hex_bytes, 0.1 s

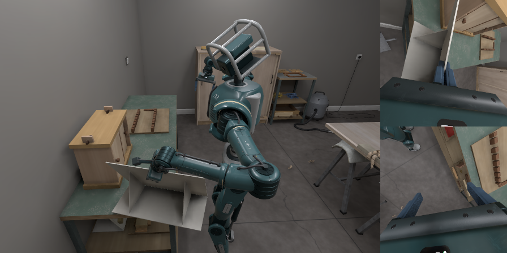R 99 505 1429, -15 99 3, -97 -16 19, 110. L -159 577 653, -39 75 54, 19 -50 84, 3. Base. Camera 840, 0 49 87, 100 0 0

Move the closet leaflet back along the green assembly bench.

8008008008008008000118098348267AC7B3881FF5800800800
